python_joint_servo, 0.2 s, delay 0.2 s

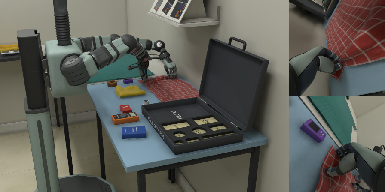R joints 108 -20 53 61 20 -16 -70, 508 228 812, 17 -3 -98, 17 98 1, 57, tips 12 5 104, 17 77 105, 3 71 105, -10 72 102. L joints 95 18 19 26 -35 -58 -64, 674 219 812, 14 3 -99, -26 97 -1, 1, tips 13 -35 102, 17 -48 104, 3 -48 104, -11 -46 102. Torso joints 614. Base. Camera -77 -1637 1484, 28 89 -37, 95 -31 -2
right.servo_j([1.892, -0.355, 0.928, 1.069, 0.352, -0.287, -1.225])
right.gripper.move(0.057)
right.move_thumb(0.012, 0.005, 0.104)
right.move_index(0.017, 0.077, 0.105)
right.move_middle(0.003, 0.071, 0.105)
right.move_ring(-0.010, 0.072, 0.102)
left.servo_j([1.657, 0.315, 0.329, 0.453, -0.610, -1.017, -1.110])
left.gripper.move(0.001)
left.move_thumb(0.013, -0.035, 0.102)
left.move_index(0.017, -0.048, 0.104)
left.move_middle(0.003, -0.048, 0.104)
left.move_ring(-0.011, -0.046, 0.102)
torso.move(0.614)
base.move(0.000, 0.000, 0.000)

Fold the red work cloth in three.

right.servo_j([1.887, -0.360, 0.924, 1.063, 0.355, -0.291, -1.225])
right.gripper.move(0.028)
right.move_thumb(0.013, 0.023, 0.103)
right.move_index(0.017, 0.063, 0.105)
right.move_middle(0.004, 0.063, 0.105)
right.move_ring(-0.010, 0.062, 0.102)
left.servo_j([1.653, 0.314, 0.328, 0.452, -0.608, -1.017, -1.112])
left.gripper.move(0.000)
left.move_thumb(0.014, -0.045, 0.098)
left.move_index(0.017, -0.041, 0.102)
left.move_middle(0.003, -0.045, 0.103)
left.move_ring(-0.011, -0.045, 0.102)
